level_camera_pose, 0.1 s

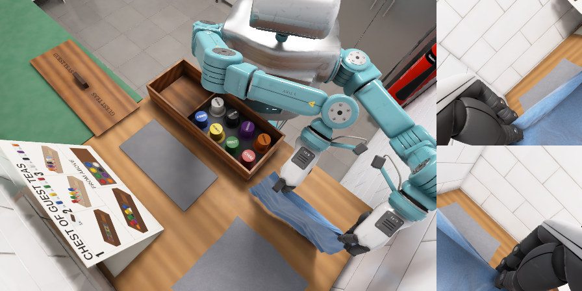R 182 590 173, -9 99 -11, -67 -14 -73, 0, tips 15 41 125, 22 50 126, 5 49 125. L 312 589 51, -11 99 -11, 67 15 72, 0, tips 15 -43 124, 22 -50 126, 4 -48 126. Base. Camera 844, 3 90 43, 100 -3 0
R546648293491599489433486427000t500500500i500500500m500500500 L578647263489599489567515572000t500500500i500500500m500500500 B500500500

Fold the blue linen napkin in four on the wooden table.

R543642293490599489433485427000t505541476i496471484m500488493 L577641261489599487566517573000t506462478i496526485m501515491
